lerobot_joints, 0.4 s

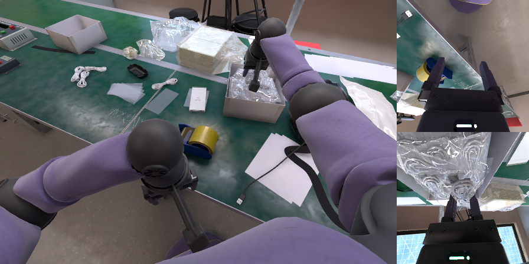R joints 65 35 -25 47 32 -77 18, 518 -371 893, 38 -18 -91, 43 90 0, 24. L joints 63 12 -73 126 68 -116 105, 226 -18 902, 0 0 -100, 0 100 0, 68. Torso joints 338. Camera 116 -28 1250, 54 -21 -82, -36 -93 0
{"right_j1.pos": 64.6, "right_j2.pos": 34.8, "right_j3.pos": -24.6, "right_j4.pos": 47.0, "right_j5.pos": 32.2, "right_j6.pos": -77.4, "right_j7.pos": 17.8, "right_grip.pos": 35, "left_j1.pos": 62.7, "left_j2.pos": 11.7, "left_j3.pos": -72.8, "left_j4.pos": 126.4, "left_j5.pos": 67.7, "left_j6.pos": -115.5, "left_j7.pos": 104.7, "left_grip.pos": 100, "t1.pos": 338.1}

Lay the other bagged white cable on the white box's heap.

{"right_j1.pos": 73.5, "right_j2.pos": 28.5, "right_j3.pos": -26.2, "right_j4.pos": 21.4, "right_j5.pos": 29.8, "right_j6.pos": -63.3, "right_j7.pos": 11.2, "right_grip.pos": 63, "left_j1.pos": 62.7, "left_j2.pos": 11.7, "left_j3.pos": -72.8, "left_j4.pos": 126.5, "left_j5.pos": 67.7, "left_j6.pos": -115.6, "left_j7.pos": 104.7, "left_grip.pos": 100, "t1.pos": 338.1}
